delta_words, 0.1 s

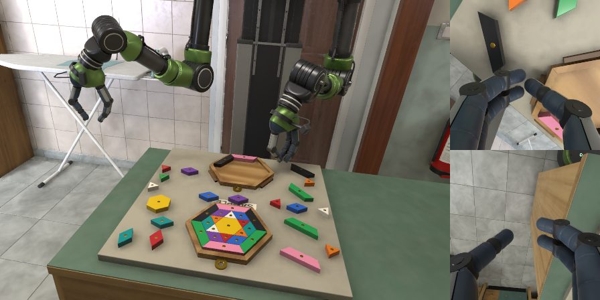R -364 329 833, 0 100 0, 100 0 8, 27, tips 0 -23 145, 12 22 147, -12 22 147. L 188 408 783, 8 100 4, -84 9 -53, 0, tips 0 8 145, 12 -7 146, -12 -7 146. Base. Camera 1307, 2 45 89, 100 -5 0

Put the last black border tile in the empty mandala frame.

R right 1 up 1 away 1t500501500i500500500m500501500 L right 53 down 5 near 3 tipnear 2 ccw 10 tipleft 4 open 26t500515501i500486501m500486501 B500500500
